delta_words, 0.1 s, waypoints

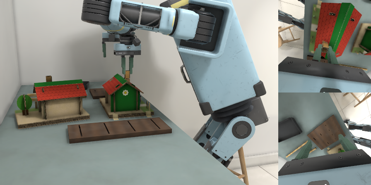R -136 173 1536, 1 100 0, 99 -1 -13, 89. L -50 209 1229, 0 100 0, -96 0 -28, 20. Base. Camera 361, 0 24 97, 100 -1 0

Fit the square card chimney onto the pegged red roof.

R near 1 L down 5 close 2 B500500500
